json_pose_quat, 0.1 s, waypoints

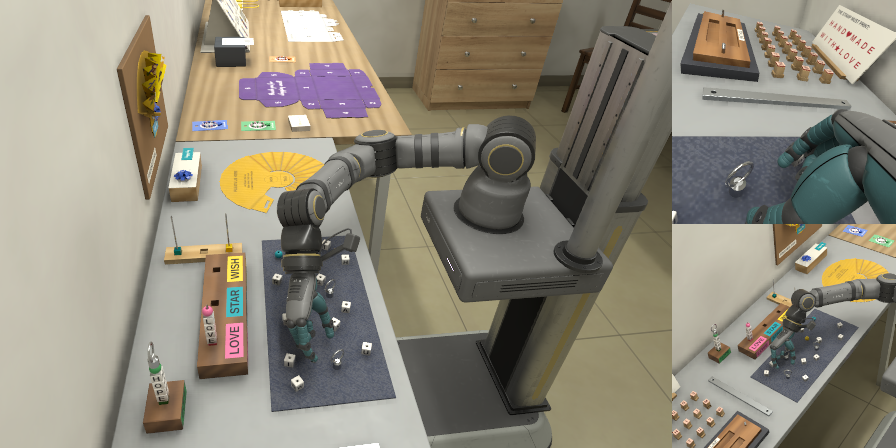R 464 308 38, -38 27 -88, 58 82 0, 27, tips 13 12 105, 12 66 106, 5 37 62. Camera 546 812 665, -15 -78 -60, -99 15 5
{"arm": {"position": [0.464, 0.308, 0.038], "rotation": [0.230, -0.294, -0.925, -0.074], "gripper": 0.027, "thumb": [0.013, 0.012, 0.105], "index": [0.012, 0.066, 0.106], "middle": [0.005, 0.037, 0.062]}}

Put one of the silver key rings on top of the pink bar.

{"arm": {"position": [0.465, 0.308, 0.038]}}
